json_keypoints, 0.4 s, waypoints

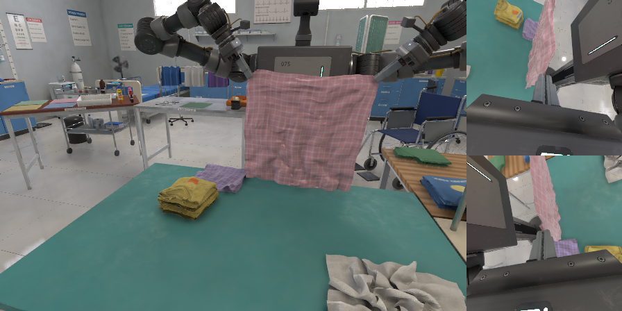R 311 -184 1203, -12 57 -82, 99 -3 -16, 2. L 342 224 1202, -21 -68 -70, -98 14 16, 2. Base. Camera 1242 -55 1277, -91 -18 -37, -19 98 0
{"right": {"points": [324.9, -252.3, 1301.3, 300.3, -183.9, 1205.2, 321.9, -184.6, 1201.6]}, "left": {"points": [367.4, 305.2, 1286.5, 331.4, 225.2, 1204.0, 352.5, 222.1, 1200.5]}, "base": [0.0, 0.0, 0.000]}

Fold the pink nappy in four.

{"right": {"points": [328.2, -251.4, 1292.9, 305.5, -184.0, 1195.7, 326.7, -184.7, 1192.6]}, "left": {"points": [370.1, 304.5, 1278.3, 337.1, 224.6, 1194.5, 356.7, 222.0, 1191.6]}}
